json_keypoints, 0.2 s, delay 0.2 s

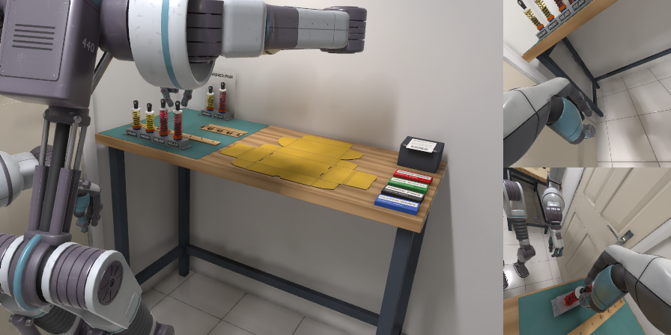R 572 3 1005, 1 0 -100, -44 90 -1, 10, tips 21 36 153, 23 79 155, 9 54 93. L 273 169 688, 0 0 -100, -100 0 0, 20, tips 22 -38 153, 30 -78 154, 6 -78 154. Base. Camera -753 -479 1333, 92 16 -36, 19 -98 6
{"right": {"points": [571.3, 3.5, 1125.2, 579.1, -10.6, 1005.4, 565.7, 16.5, 1005.1], "thumb": [21.4, 36.1, 153.2], "index": [23.4, 79.4, 154.5], "middle": [8.9, 54.2, 92.7]}, "left": {"points": [273.3, 168.6, 808.4, 253.6, 168.9, 688.4, 293.3, 169.0, 688.4], "thumb": [21.5, -38.0, 153.3], "index": [29.7, -77.8, 154.4], "middle": [6.0, -78.4, 154.3]}, "base": [0.0, 0.0, 0.000]}

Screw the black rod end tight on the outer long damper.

{"right": {"points": [571.1, 4.7, 1125.5, 580.9, 0.7, 1005.6, 561.5, 6.5, 1005.5], "thumb": [21.9, 41.8, 152.2], "index": [23.9, 75.3, 153.5], "middle": [8.8, 54.2, 91.3]}, "left": {"points": [273.4, 168.8, 808.4, 253.4, 169.0, 688.4, 293.6, 169.1, 688.5], "thumb": [21.7, -37.7, 153.4], "index": [29.7, -78.4, 154.5], "middle": [6.0, -78.8, 154.4]}, "base": [0.0, 0.1, 0.000]}
